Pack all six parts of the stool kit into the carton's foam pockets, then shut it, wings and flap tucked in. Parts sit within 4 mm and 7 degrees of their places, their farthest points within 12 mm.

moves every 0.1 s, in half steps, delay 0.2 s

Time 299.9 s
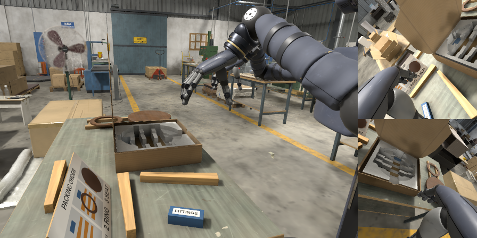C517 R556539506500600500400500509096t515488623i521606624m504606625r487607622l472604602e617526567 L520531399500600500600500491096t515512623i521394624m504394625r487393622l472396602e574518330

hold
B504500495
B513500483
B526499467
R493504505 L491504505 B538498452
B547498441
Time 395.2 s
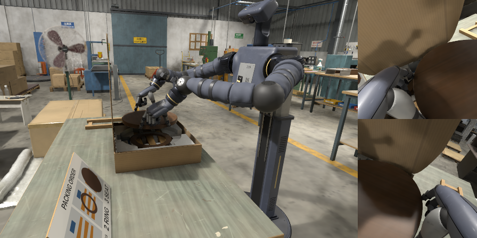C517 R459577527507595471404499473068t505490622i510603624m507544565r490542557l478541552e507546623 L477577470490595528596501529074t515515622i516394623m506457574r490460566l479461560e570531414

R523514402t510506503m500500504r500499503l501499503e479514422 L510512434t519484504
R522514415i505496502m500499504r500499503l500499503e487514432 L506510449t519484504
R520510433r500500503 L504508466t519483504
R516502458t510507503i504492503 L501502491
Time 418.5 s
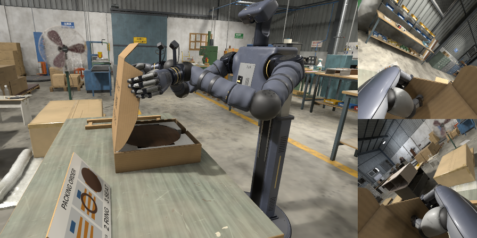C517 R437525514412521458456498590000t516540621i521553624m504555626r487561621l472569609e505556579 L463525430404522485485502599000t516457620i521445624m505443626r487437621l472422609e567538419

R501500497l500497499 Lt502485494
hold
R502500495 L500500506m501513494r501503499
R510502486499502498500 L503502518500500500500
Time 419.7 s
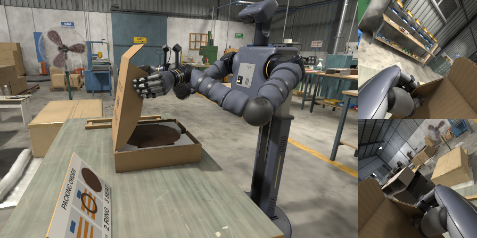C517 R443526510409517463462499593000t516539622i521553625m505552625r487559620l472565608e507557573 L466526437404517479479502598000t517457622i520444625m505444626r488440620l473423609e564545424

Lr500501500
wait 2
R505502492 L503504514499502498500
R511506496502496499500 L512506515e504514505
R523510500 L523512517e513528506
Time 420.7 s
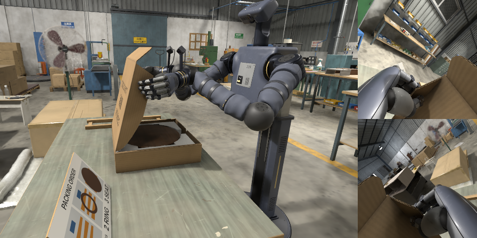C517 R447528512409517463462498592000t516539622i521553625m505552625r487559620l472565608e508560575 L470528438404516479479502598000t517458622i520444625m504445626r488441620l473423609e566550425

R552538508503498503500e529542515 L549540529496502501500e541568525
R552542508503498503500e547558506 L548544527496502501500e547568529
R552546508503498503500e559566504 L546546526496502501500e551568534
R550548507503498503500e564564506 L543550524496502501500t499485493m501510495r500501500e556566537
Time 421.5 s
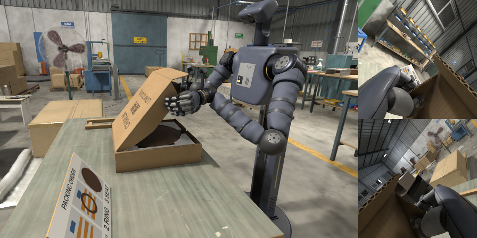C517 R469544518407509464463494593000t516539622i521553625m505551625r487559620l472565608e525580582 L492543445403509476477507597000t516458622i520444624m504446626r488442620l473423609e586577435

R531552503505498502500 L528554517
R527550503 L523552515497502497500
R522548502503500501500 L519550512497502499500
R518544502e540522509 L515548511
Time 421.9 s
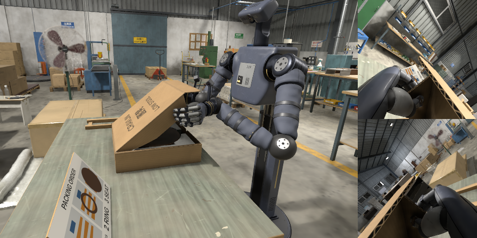C517 R476556521407507465464491593000t516539622i521553625m505551625r487559620l472565608e536587587 L500555447403506475476509597000t516458622i520444625m504446625r488442620l473423609e598582436

R515540501502500499500e541522506 L512542508499500498500e531518520
R510530498e526512505 L507532508e526518522
R505516496502498499500 L500518506499502496500e513510512
R500506496
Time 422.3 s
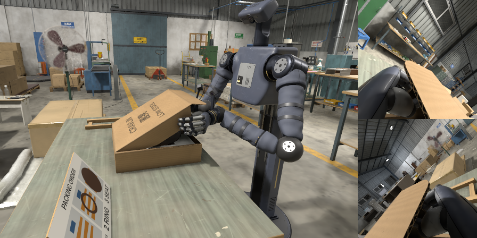C517 R480564523406505466466490593000t516539622i521553625m505551625r487559620l472565608e543591589 L504563448404505474474510596000t515458622i520444624m504446626r488442620l473423609e604585439

hold
Rt500516493m500490494r500500501 Li500512495m501509495
R501502497t500508497i499495498m500495497 L500506504t500493497i500506498m500504498
R501502504t500499500i500501500m500501500r500500499 L502506499t500501500i499500500m499500500
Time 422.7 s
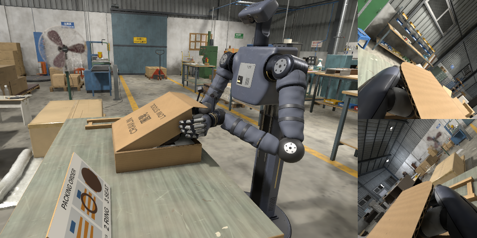C517 R480565523406505466466490593000t516539622i521553625m505551625r487559620l472565608e543591589 L504564448404505474475510596000t515458622i521444624m504446626r488442620l473423609e605585439

R510506509t500498500i500502500m500501500r500502499l500502500 L511508500t500502500i499498500m500499500r500498500l500498500
R521510511t500497500i500503500m500502499r500504500l500503500 L523514504t500503500i500497500m500498499r500496500l500496500
R537518514t500497500i500504500m500503499r500505501l500505500 L538520511t500503500i500496500m501497499r500495500l500495500
R552524519t500490501i500510500m500513500r500509501l500509500e551518522 L551524517t500510501i500491500m500487499r500491501l500491500e542498497
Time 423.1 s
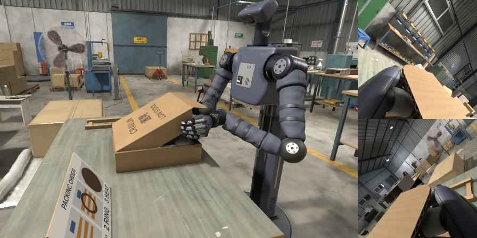C517 R481565524406505465465490593002t516537623i521555625m505553626r487560620l472566608e543591591 L506565448403505475475510596002t515460622i520442625m503444626r488441620l473422609e606585439

R551526523t499486501i500514500m500513500r500512501l500512501e567522526 L554524512t500514502i500489501m500486500r500489501e546494491
R543522529502498499500t499489501m500514500l500507500e568516532 L549520501499502498500t500513502m500488500r499492501l500497500e546488485
R518514542506494500500t499494501i500507500m499508500r500503501l500501500e542504555 L541514478498504494500i501495500m500495500e547472465
R494504558511488500500l500496500e508488585 L529504451496508489500t500504501l500502500
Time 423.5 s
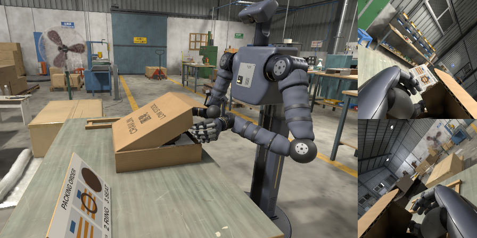C517 R492570529407506465464489593025t515526623i521567625m505565625r487571621l472578609e553595595 L517570450403506475476511596024t515471623i520432625m504431625r488430621l473412609e615584438

R478494562515482501500l500496500 L517494438494514483500t500502500l500503500
R474486555519478499500 L510486441492518478500l500506500
R476482545523474498500 L507480450490520474500t500501500l499504500
R478480538523474500500 L504478458490520474500l500507499
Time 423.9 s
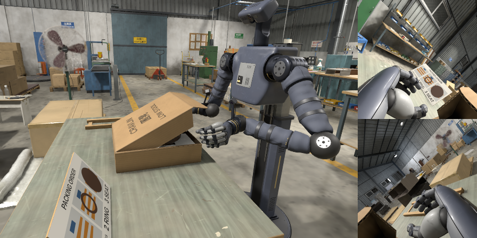C517 R490570541412511454453479586033t515523624i521571625m504571625r487572622l472574609e556591617 L522570439403517484487518598033t515477624i521429625m504429625r487429622l473417610e628569422

R481484530519478499500 L502480465492518478500l500507500
R485488523515484499500 L501484474494512483500
R492492514510490498500 L501492485496508489500
Ll500501500
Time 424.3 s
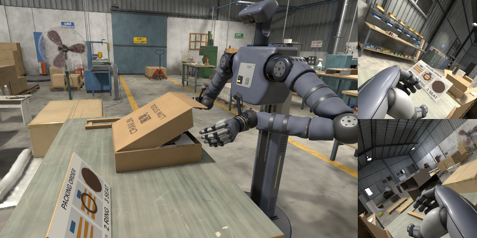C517 R486567547420519443440469574033t515523624i521571625m504571625r487572622l472574609e552582632 L523567432405531495503524597034t515478624i521429625m504429625r487429622l472424609e632554413

hold
L500500500
Rt500498500i500502500m500501500r500501500l500501500 Lt500501500i500498500m500499500r500498500l500499500
R489500498503496501500t500490500i500510500m500510500r500510500l500509500 L492490495499502496500t500510500i500490500m500490500r500490500l500490500
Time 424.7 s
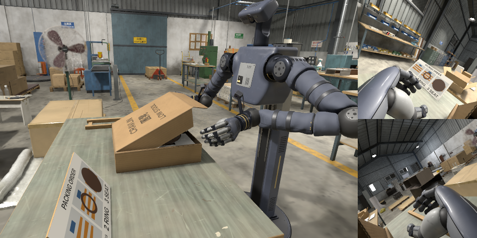C517 R486566548422521441438467571033t515523624i521571625m504571625r487572622l472574609e551579636 L523566431406534497506525597034t515478624i521429625m504429625r487429622l472426610e633548410

R471498496509490501500t500482500i500518500m500518500r500518500l501515500e474476516 L480478486496506491500t500518500i500482500m500482500r500482500l500483499
R452498492517482500500t500484500r500514500l501513500e459460526 L466464478494512483500t500524500i500476501m500479501r500481501l501481497
R436500490521476499500i500509500r500509499e452448531 L458454473491520476500t500518500i500482500m500482500r500483500l501487496
R424500486525472497500 L455446476489522472500r500489499l500492497
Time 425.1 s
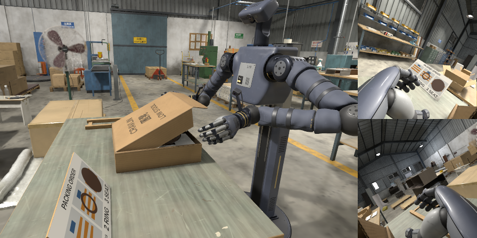C517 R480566547427525437433462564064t515508624i521587625m504587625r487587622l473588609e546574639 L519562428409541500512527596068t515494625i521411626m504412626r487412622l472409609e631543408

R416502480527470498500r500502500l499502499 L458442484489524470500
R409506474527468498500 L459440494488524468500
R406510471527468498500e445452497 L461436504488524468500
R403512470527468498500e442454488 L462434523489524470500
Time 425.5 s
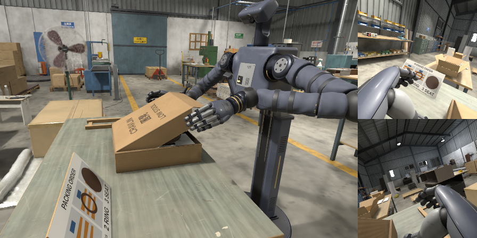C517 R465568543440537429422454543070t515504624i521589625m504589625r487590621l473590609e538566643 L511552425419558510532530590088t515504625i521402625m504402625r487401621l472402606e629534404

R404514466529468498500e438460476 L463434539489524470500
R408516464529468498500e434458467 L467438559488524468500e394516501
R411518461528468500500e431450459 L471444577488526468500
R415518461528468500500 L478452585488526468500
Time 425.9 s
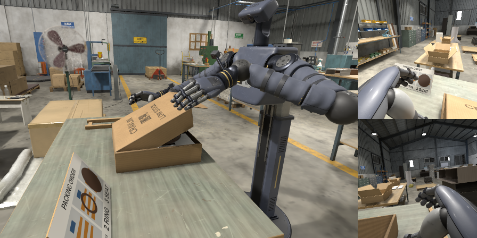C517 R445571536458553426415450513070t515504624i521589625m504589625r487590622l472592608e525556640 L504539431437576517554527580088t515504625i521402625m504401625r487401621l472402605e616535403

R421520461527468498500 L485466591488526468500
R430520460527470498500 L489480590487524471500
R438522459528470500500 L490492587489524470500
R447522460530468500500 L492504582489524470500
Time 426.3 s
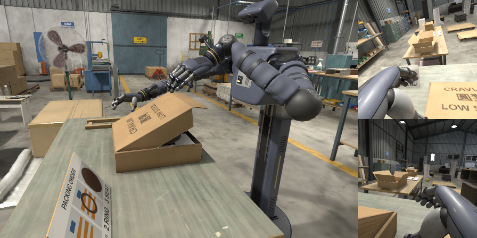C517 R428576528476567430415451482070t515504624i521589625m504589625r487590622l472592608e510544630 L500530450460590519573518565088t515504625i521402625m504401625r487401621l472402605e590535406

R456522461530470500500 L493512577489524470500e428460531
R467522463528470500500 L496522574489524470500e442446528
R480528465528470500500 L498528574489524470500e448446528
R493528464528470500500 L496534576489524470500e450446532
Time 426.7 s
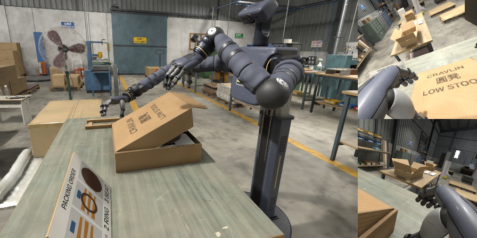C517 R418582520492581442422458453070t515504624i521589625m504589625r487590622l472592608e497526610 L499532468485598516587505550088t515504625i521402625m504401625r487401621l472402605e570528414

R506532464527472498500 L496538576491522471500e451450535
R515530467523476498500 L498536563493518477500e458468535
R520528473517482500500 L499530548494514483500e468482529
R515516482511490500500 L500518530496508491500e480486520
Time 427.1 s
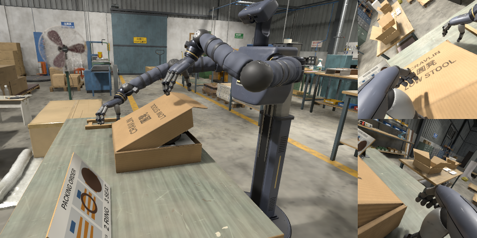C517 R418589512504591458435470430070t515504624i521589625m504589625r487590622l472592608e494524588 L500540484509599508593488534088t515504625i521402625m504401625r487401621l472402605e559517421

R508508493 Le494492507
hold
hold
L503504501
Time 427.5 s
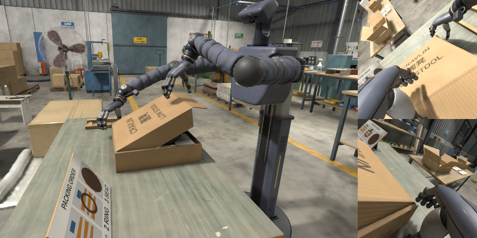C517 R420592510507593465440475424070t515504624i521589625m504589625r487590622l472592608e495526580 L500543489516599505594484530088t515504625i521402625m504401625r487401621l472402605e554514425

R504502500 L510516503
R509504501 L517530504499500503500
R510504503 L517532504498500505500
R510504503 L514526503497500510500
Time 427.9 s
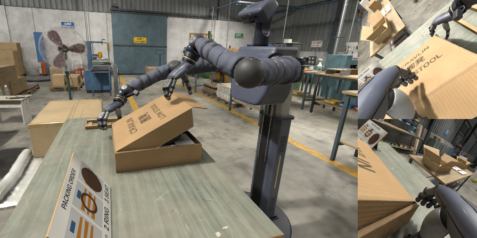C517 R421592509507593465440475424070t515504624i521589625m504589625r487590622l472592608e495526580 L501546489515599505594484530088t515504625i521402625m504401625r487401621l472402605e554515425

R511506500 L510522505497500514500
R511506500 L508524504494500519500
R509504501 L504526500492500524500
R507504502 L502526499492500529500
